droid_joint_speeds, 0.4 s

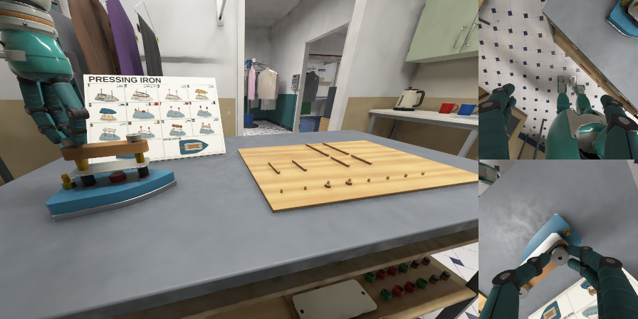R joints 124 -21 121 68 84 87 140, 580 -104 143, 4 1 -100, 95 30 4, 25, tips 0 -21 145, 12 21 147, -12 22 146. L joints 101 64 -45 119 -63 111 -4, 338 155 308, 0 0 -100, 0 -100 0, 126, tips 0 75 145, 12 -74 147, -12 -74 147. Torso joints 468. Base. Head -52 23. Camera 165 -73 214, 57 -72 -39, -78 -62 0

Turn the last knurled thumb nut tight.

[0.07, 0.02, 0.09, 0.03, -0.07, -0.05, -1.71, 0.73, 0.000, -0.012, 0.000, 0.000, 0.005, 0.000, 0.000, 0.004, 0.000, 0.02, 0.00, 0.01, 0.00, 0.01, 0.01, 0.01, 0.00, 0.000, 0.000, 0.000, 0.000, 0.000, 0.000, 0.000, 0.000, 0.000, -0.003, 0.000, 0.000, 0.000, 0.00, 0.00]
